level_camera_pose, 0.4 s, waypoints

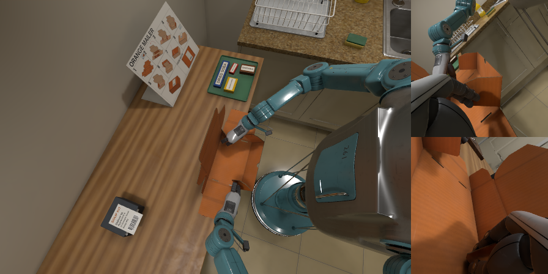R 51 844 321, -29 95 9, -78 -18 -60, 0, tips 13 43 123, 20 54 125, 2 54 126. L 54 808 54, 5 99 16, -31 17 -94, 96, tips 15 10 124, 22 -105 124, 4 -105 125. Base. Camera 1762, -6 92 38, 100 7 0
R513711330471595509422482440000t500500500i500500500m500500500 L513702264505599516469517406096t500500500i500500500m500500500 B500500500

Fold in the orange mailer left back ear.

R513713330473596509422483440000t509534480i499475486m503485492 L491704252502600508475508404095t500499501i499501500m500501500
